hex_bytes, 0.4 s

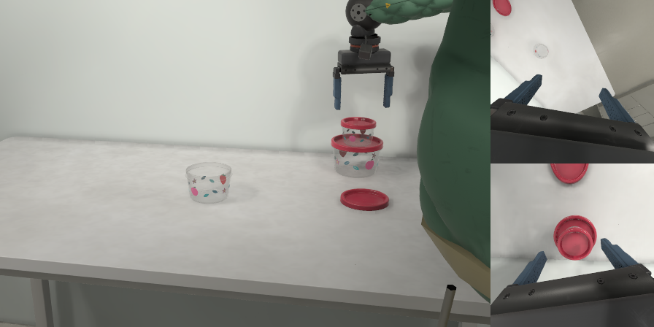R 270 310 1362, 3 100 2, -100 3 -7, 104. L -237 -52 1059, 0 100 0, -83 0 -56, 110. Camera 1234, 0 32 95, 100 0 0

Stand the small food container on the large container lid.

AAD77A61A8008007FF0DB81180C7F48008007FF000
